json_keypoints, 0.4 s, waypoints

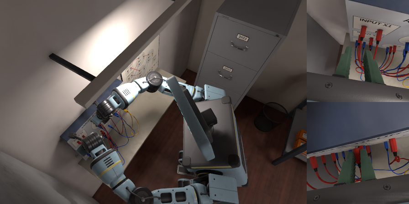R 678 -69 330, 43 -8 -90, -46 -88 -14, 11. L 701 94 363, 48 -19 -86, -45 -89 -5, 22. Base. Camera 317 415 1346, 4 -54 -84, -100 -10 1
{"right": {"points": [626.8, -59.2, 437.6, 685.2, -55.0, 331.8, 671.0, -82.3, 327.4]}, "left": {"points": [643.8, 117.3, 465.5, 691.8, 75.3, 361.7, 710.9, 113.1, 363.9]}, "base": [0.0, 0.0, 0.000]}

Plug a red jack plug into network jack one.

{"right": {"points": [633.2, -63.2, 435.6, 690.6, -64.2, 329.8, 681.2, -82.2, 326.8]}, "left": {"points": [645.8, 116.9, 464.5, 693.6, 74.9, 360.6, 712.8, 112.8, 362.8]}, "base": [0.3, 0.1, 0.000]}
